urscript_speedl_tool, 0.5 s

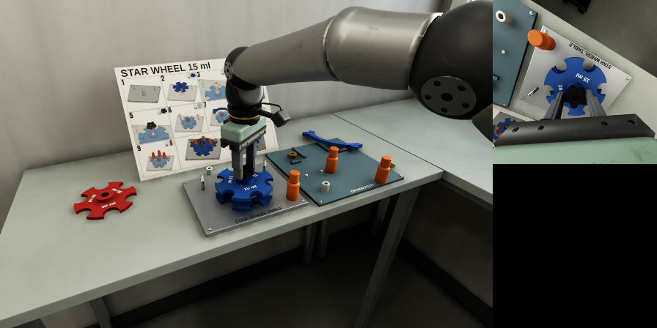R -4 344 555, 0 100 0, -54 0 -84, 42. Base. Camera 422, 0 51 86, 100 0 0

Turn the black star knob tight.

speedl(in_tool([0.001, 0.000, 0.000, 0.00, 0.00, 0.12]), a=5)
rq_move(128)
set_base([0.000, 0.000, 0.000])
